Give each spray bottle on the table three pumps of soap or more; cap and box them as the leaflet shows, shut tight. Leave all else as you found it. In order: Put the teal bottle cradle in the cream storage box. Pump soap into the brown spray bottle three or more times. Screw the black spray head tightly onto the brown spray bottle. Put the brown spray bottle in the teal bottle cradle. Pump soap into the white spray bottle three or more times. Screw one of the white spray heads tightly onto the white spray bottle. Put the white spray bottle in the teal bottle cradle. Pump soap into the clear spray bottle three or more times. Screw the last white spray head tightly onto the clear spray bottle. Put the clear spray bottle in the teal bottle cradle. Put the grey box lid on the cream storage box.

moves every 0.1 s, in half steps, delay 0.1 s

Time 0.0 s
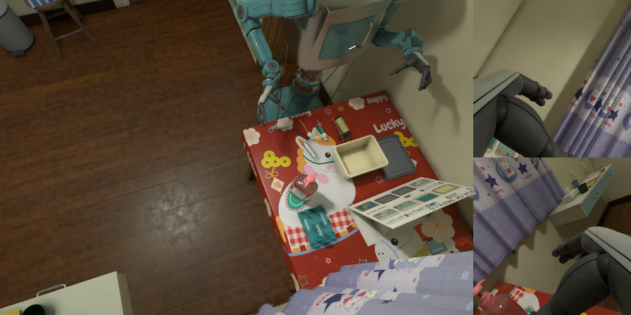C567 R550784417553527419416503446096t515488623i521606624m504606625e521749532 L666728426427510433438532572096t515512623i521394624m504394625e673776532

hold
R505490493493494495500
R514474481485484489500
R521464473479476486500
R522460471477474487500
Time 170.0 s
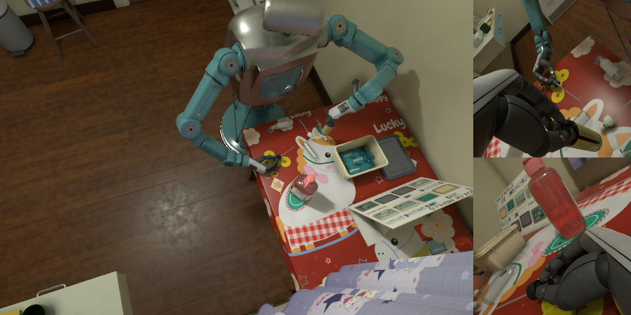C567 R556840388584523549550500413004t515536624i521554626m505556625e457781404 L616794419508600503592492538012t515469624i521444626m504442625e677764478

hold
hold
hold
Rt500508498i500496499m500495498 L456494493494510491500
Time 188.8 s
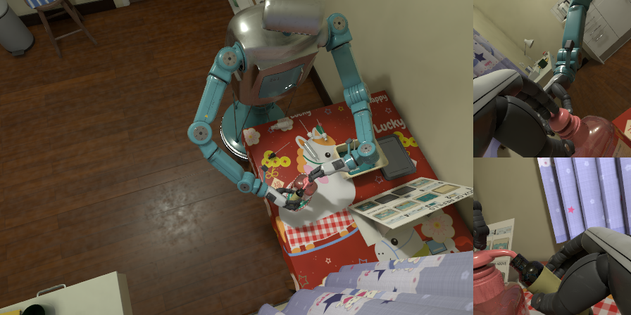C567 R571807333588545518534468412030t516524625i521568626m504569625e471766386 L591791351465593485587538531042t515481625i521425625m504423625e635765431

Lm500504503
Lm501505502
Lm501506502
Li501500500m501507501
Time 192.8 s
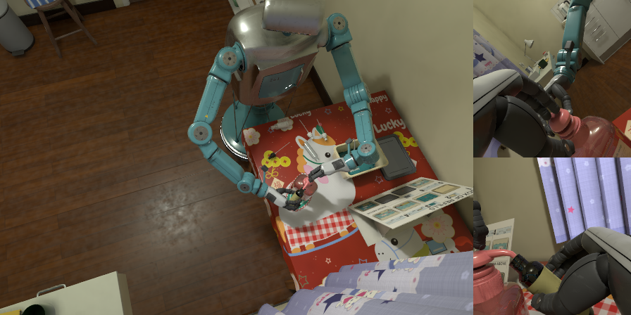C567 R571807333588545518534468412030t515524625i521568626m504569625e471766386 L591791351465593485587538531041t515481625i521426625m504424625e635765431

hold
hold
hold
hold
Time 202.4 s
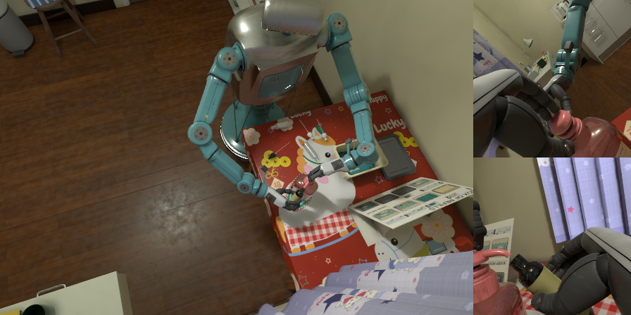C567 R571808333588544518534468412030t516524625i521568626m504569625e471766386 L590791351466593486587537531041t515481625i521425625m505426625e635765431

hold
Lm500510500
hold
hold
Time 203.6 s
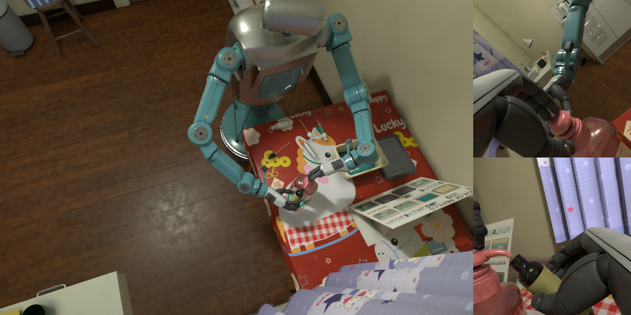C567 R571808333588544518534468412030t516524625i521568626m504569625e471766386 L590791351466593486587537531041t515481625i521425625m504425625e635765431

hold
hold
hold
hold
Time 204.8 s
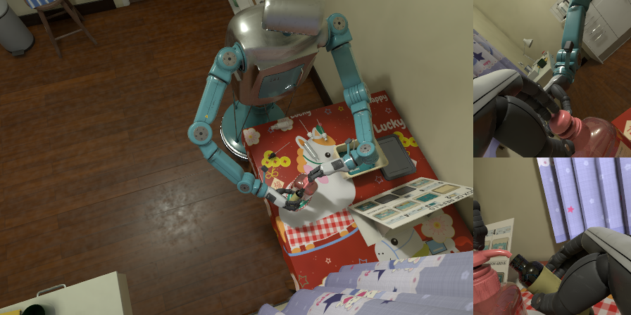C567 R571808333588544518534468412030t516524625i521568626m504569625e471766386 L590791351466593486587537532041t515481625i521425625m504425626e635765431

L503466503m501510499
R500500498 L499444506501504496500e513468493
L488466521495512495500m500504499
L472510541488524492500m499494500
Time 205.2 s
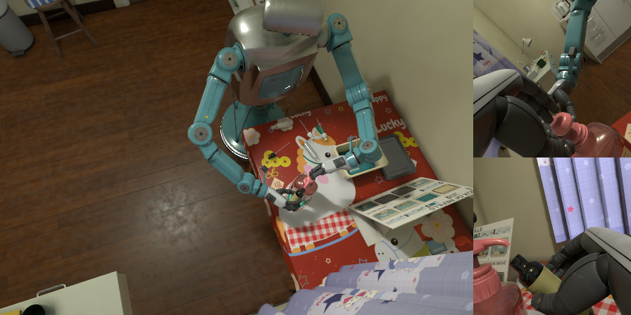C567 R571808332588545518534468412030t516524625i521568626m504569625e471766386 L590784351467594488588535531037t515481625i521425625m505433625e636761430

L464548553486532493500m499492501
Rt500520494i500485495 L465556555484534493500m499493501
L467558554484532493500
L467560554484532493500
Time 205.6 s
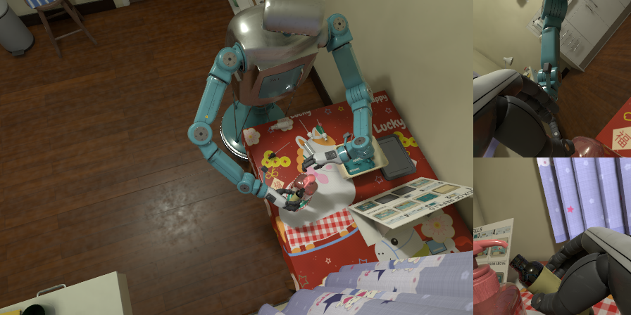C567 R571808332588545518534468412030t515524625i521568626m504569625e471766386 L584790361470594484594532509040t515481625i521425625m504427625e638768434

L466558552484534493500
Rt503521495i500487497 L466556550486534493500
L466556550486534493500
L466556550484534493500
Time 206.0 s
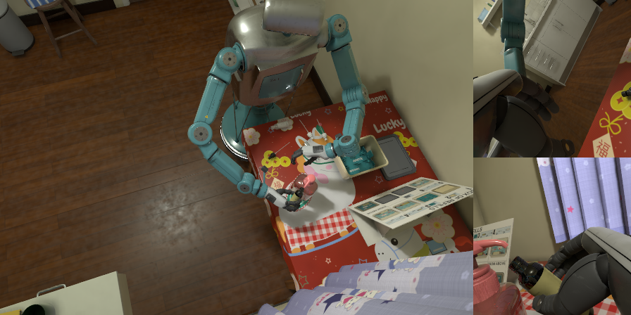C567 R571808332588545518534468412030t513523624i522567625m504569625e471766386 L577803372471594480595526483041t515481625i521425625m504426626e637776438

Rt504522494 L468556550484534493500
L469556548486532493500
L467556548486532493500e492520512
L467556548484534493500
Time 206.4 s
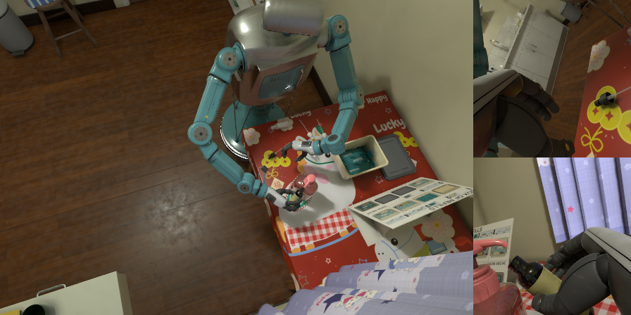C567 R571808332588545518534468412030t515523624i522567626m504569625e471766386 L570814382470593477589518458041t515481625i521425625m504426626e635782442

L467556548484534493500
L467556546486534493500
L467556546486532493500
L467554544486532493500
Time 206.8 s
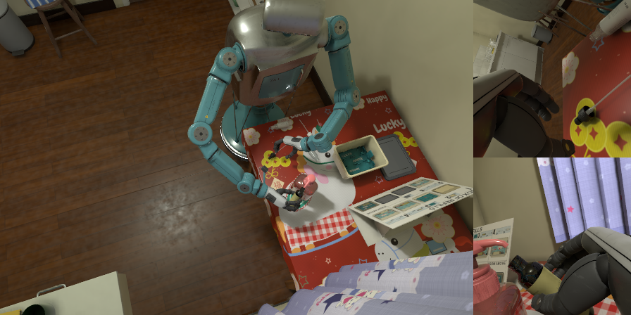C567 R571808332588545518534468412030t515523624i522567626m504569625e471766386 L563826392469592474576508436041t515481625i521425625m504426626e633787444

L476540532489524496500
hold
Rt504521494 L498502502
hold
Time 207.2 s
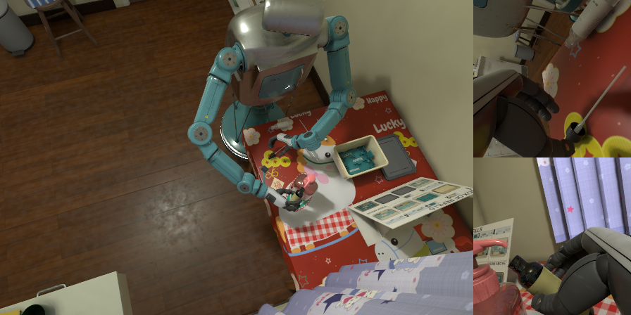C567 R571808332588545518534468412030t515523624i522567626m504569625e471766386 L558834399468590472565500424041t515481625i521425625m504426626e630790446

L500500500
hold
hold
L498504500
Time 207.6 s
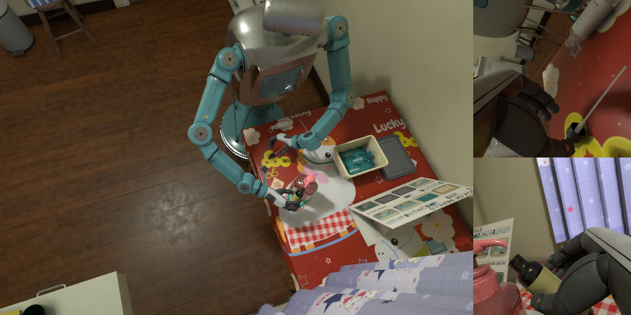C567 R571808332588545518534468412030t516523624i522568626m504569625e471766386 L558834399467590473565500424041t515481625i521425625m504426626e630790446

L493522495500502500500
L488542492500504498500
L486544491500504498500
L488536490
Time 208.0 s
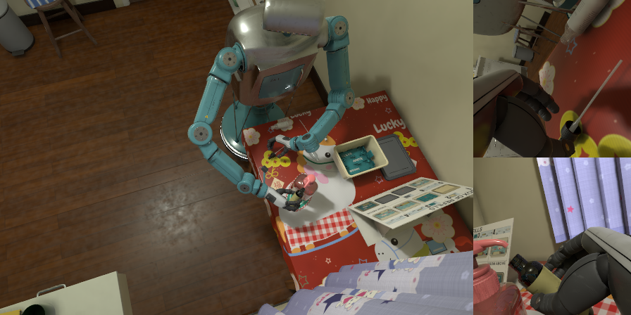C567 R571808332588545518534468412030t516523624i522568626m504569625e471766386 L557839398467591473564500423041t515481625i521425625m504426626e627790445

L492520493
hold
hold
hold
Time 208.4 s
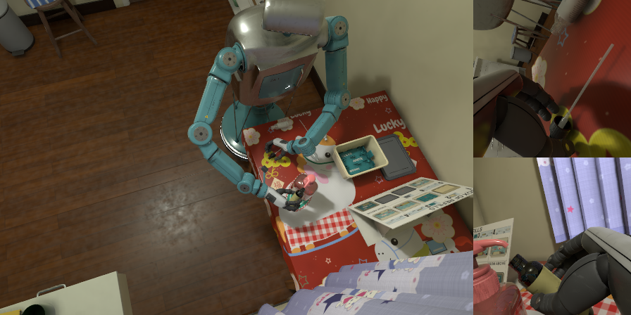C567 R571808332588545518534468412030t516523624i522568626m504569625e471766386 L555843397467591473563500422041t515481625i521425625m504426626e624791444

hold
hold
hold
Ri498485495
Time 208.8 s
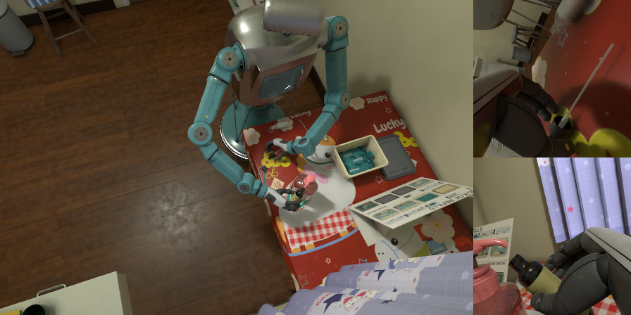C567 R571808332588545518534468412030t516523624i522568626m504569625e471766386 L555843397467591473563500422041t515481625i521425625m504426626e624791444

hold
Li501500501
hold
hold
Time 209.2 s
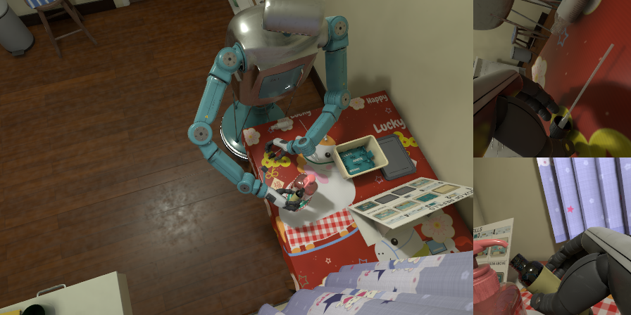C567 R571808332588545518534468412030t516523624i521568625m504568625e471766386 L555843397467591473563500422041t515481625i521425625m504426626e624791444

hold
L502504500
Li500499500
hold
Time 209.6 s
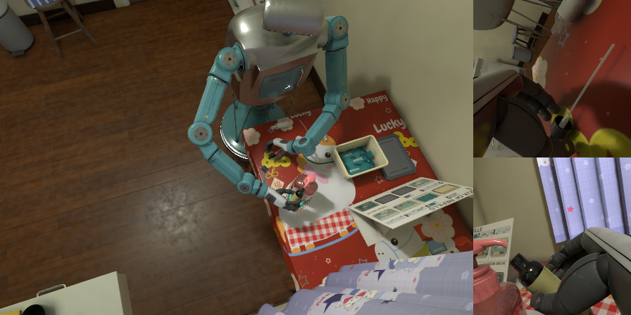C567 R571808332588545518534468412030t517523624i521568625m504568625e471766386 L555843397467591473563500422040t515481625i521426626m504426626e624791444

hold
hold
Li500499500
hold
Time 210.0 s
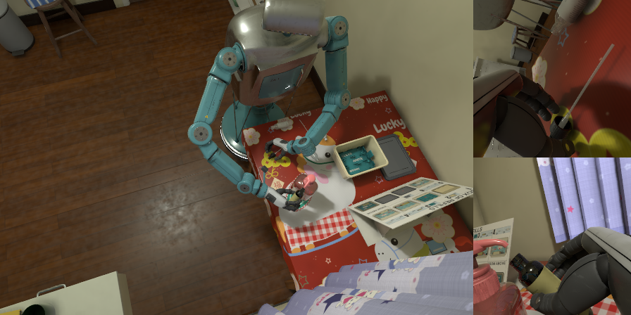C567 R571808332588545518534468412030t517523624i521568625m504568625e471766386 L555843397467591473563500422040t515481625i521426626m504426626e624791444

Rt501521495i500485496
hold
Li501499500
hold
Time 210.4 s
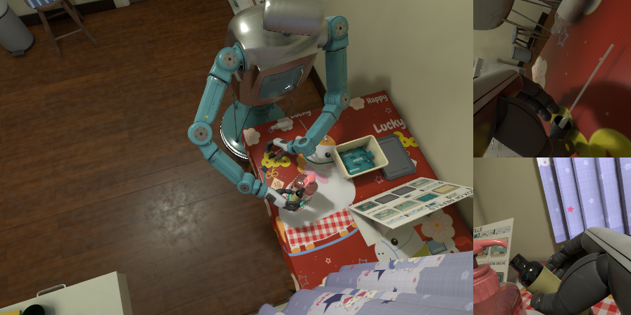C567 R571808332588545518534468412030t516523625i522568626m504568625e471766386 L555843397467591473563500422041t515481625i521425626m504426626e624791444

hold
hold
hold
hold
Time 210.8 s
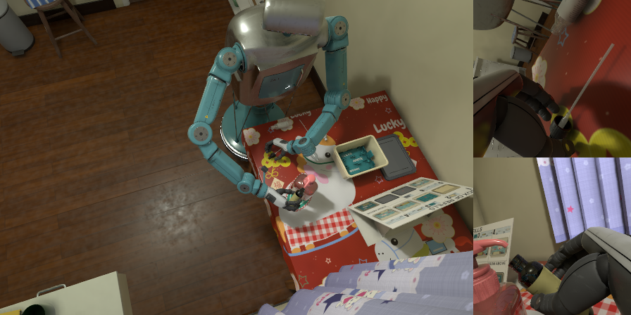C567 R571808332588545518534468412030t516523625i522567626m504568625e471766386 L555843397467591473563500422041t515481625i521425625m504426626e624791444

Li500499500
hold
hold
hold
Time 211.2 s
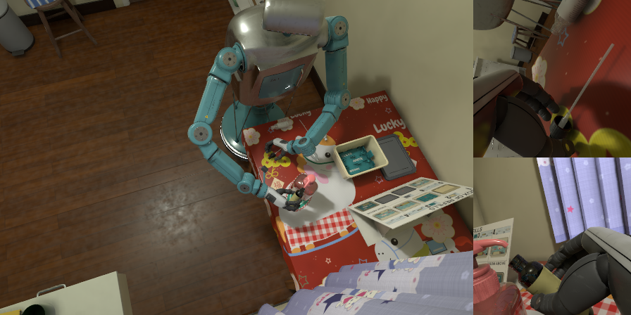C567 R571808332588545518534468412030t516523625i522567626m504568625e471766386 L555843397467591473563500422041t515481625i521425625m504426626e624791444

hold
hold
hold
hold
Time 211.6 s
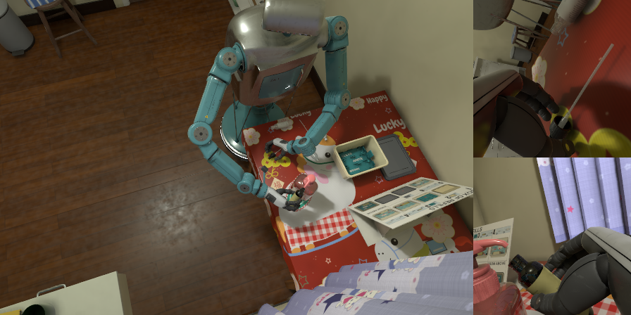C567 R571808332588545518534468412030t516523625i522567626m504568625e471766386 L555843397467591473563500422041t515481625i521425625m504426626e624791444

hold
hold
hold
hold
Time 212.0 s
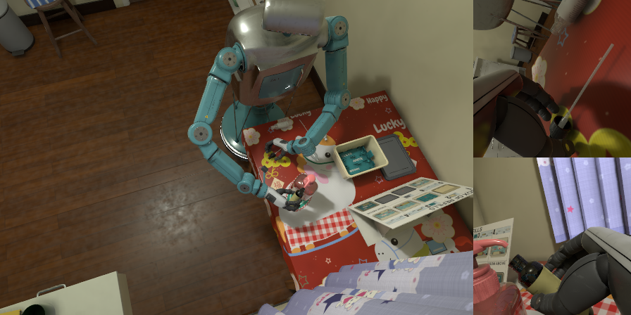C567 R571808332588545518534468412030t516523625i522567626m504568625e471766386 L555843397467591473563500422041t515481625i521425625m504426626e624791444

hold
hold
hold
Li501500501
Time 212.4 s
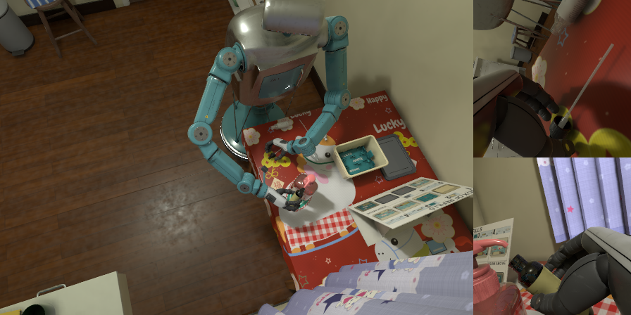C567 R571808332588545518534468412030t516523625i522567626m504568625e471766386 L555843397467591473563500422041t515481625i521425625m504426626e624791444

hold
hold
Li501499500
hold
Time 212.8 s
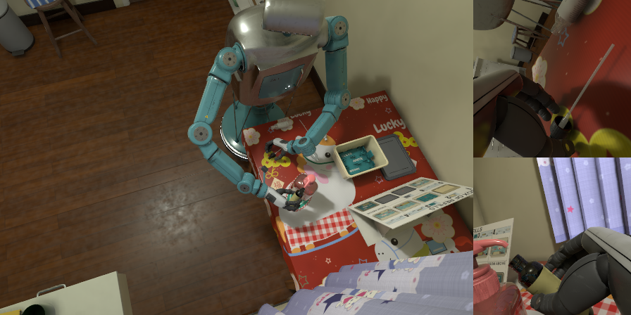C567 R571808332588545518534468412030t516523625i522567626m504568625e471766386 L555843397467591473563500422040t515481625i521426626m504426626e624791444

hold
hold
L500504498t500496500i500504500m500504500
L499504496t500494500i500505500m500506500
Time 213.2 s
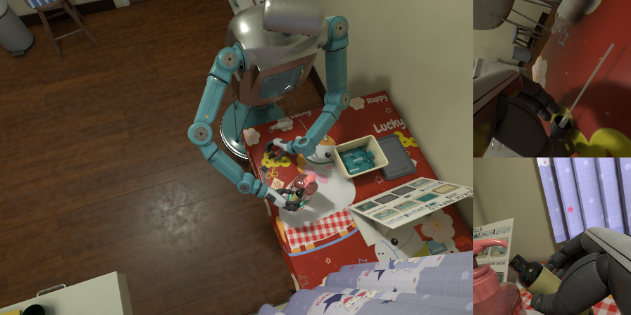C567 R571808332588545518534468412030t516523625i522567626m504568625e471766386 L555843397467591473563500422041t515481625i521425625m504426626e624791444

Rt503522494m500495499 Li500505500
Lt500495500i500506500m500506500
Lt500495500i500506500m500506500
Li500506500m500506500
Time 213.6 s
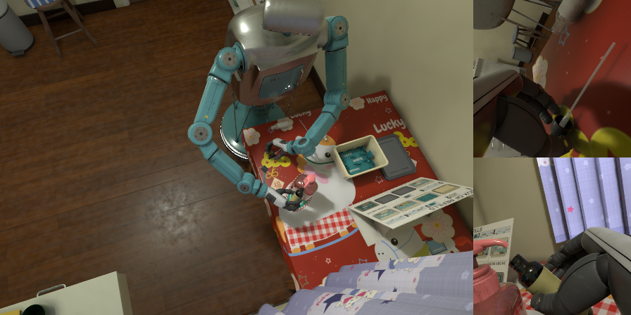C567 R571808332588545518534468412030t516523625i522567626m504569625e471766386 L555843396467591474563500422030t515475625i521428626m504432626e623790444

L502504498t500495500i500507500m500506500
Lt500496500i500508500m500506500
Lt500496500i500508499m500506500
L503500497t500501500i500509499m500501500
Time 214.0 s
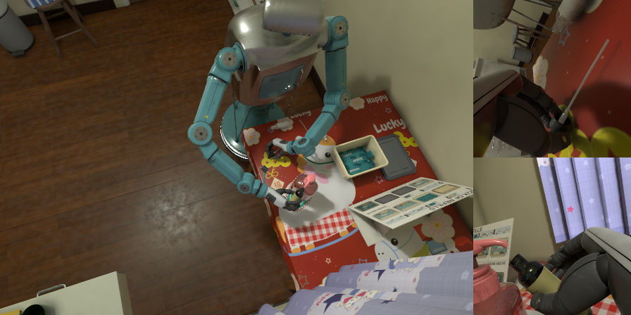C567 R571808332588545518534468412030t516523625i522567626m504568625e471766386 L554843396467591474563500422020t516470625i521433626m504438626e623790444

L503482497t500494498i500506498m500502498
L502460500498500500500t501486496i500508498m501503498
L505440505491498504500t501484496i500506498m500504498
L512434510483496508500t501486496m500503499
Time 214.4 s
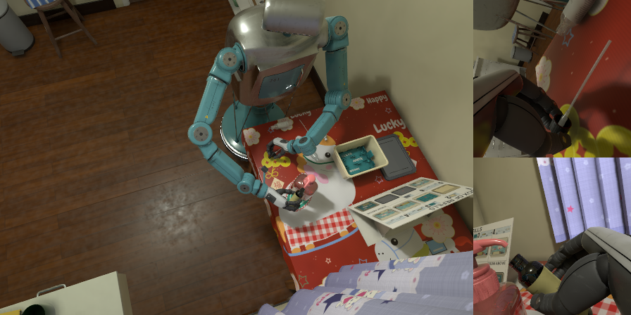C567 R571808332588545518534468412030t516523625i522568626m504568625e471766386 L555839396467590473563500422018t515471625i521437626m504440625e625790444

L517442515475492509500i499508497m500504498e562504532
L520456516470490513500t502485496i499509497m501505498
L521462520466490515500t502484495i499511496
L523464520466492515500t502486496i499509497
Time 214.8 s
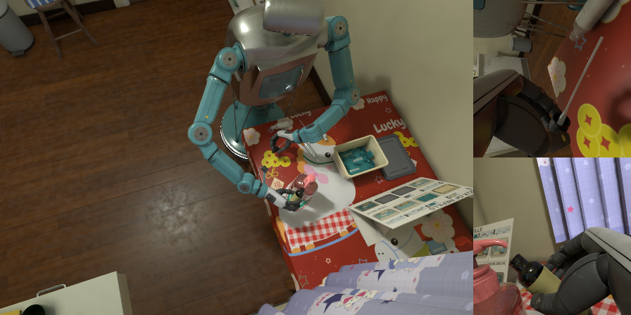C567 R571808332588544518534468412030t516523625i522568626m504568625e471766386 L558827398464582456567491427017t515470624i521436626m504440625e637791450

L520464518466492513500t501488497i500508498
L520464518464492514500m500504498
L521462520464490514500
L521462520466490513500t501486496m500505498
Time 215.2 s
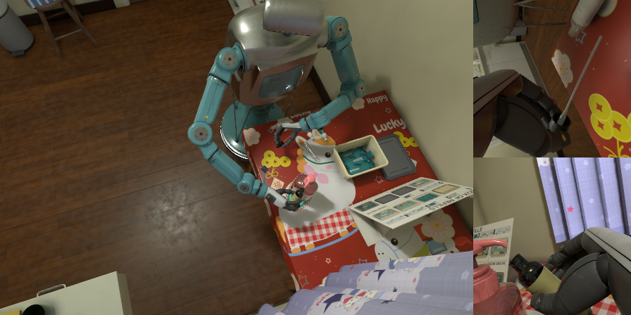C567 R571808332588544518534468412030t516523625i522568626m504568625e471766386 L562818401459564435573480435017t516470625i522436626m505440625e647794463

L519462521466492513500t501487497m500504499
L520462518464492514500
L521460520464492514500
L521460520464492514500t501487496m500505498
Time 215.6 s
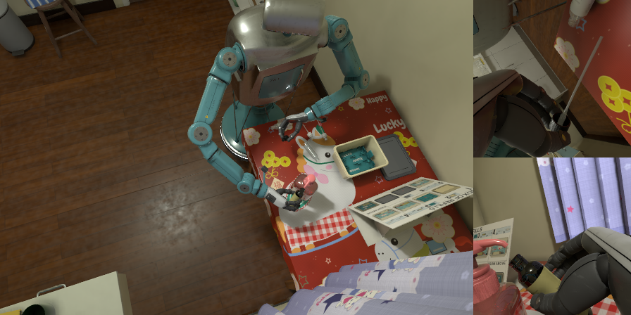C567 R571808332588544518534468412030t516523625i522568626m504568625e471766386 L566809405459542419579473446017t516470625i522436626m504440626e654795476

L521460522464492514500t501488496i499508498
L523460522464492514500
L523458522464492514500
R498500498 L523458522464492514500
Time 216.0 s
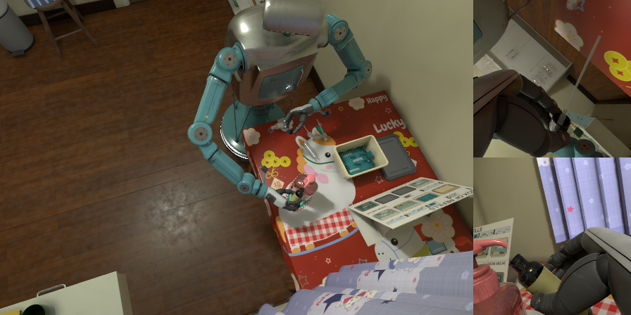C567 R571808332588544518534468412030t516523625i522568626m504568625e471766386 L571799409461515409585468458017t516469624i522436626m504440626e659794491

R480500494500500498500 L523458522464492514500t502487496
R460496494499498494500 L523456524465494516500t502488497
R452478523500496490500 L523456524465494516500t502486496i499509497
R455458557501494485500 L525454523464492514500t501485496i499510497m500505498
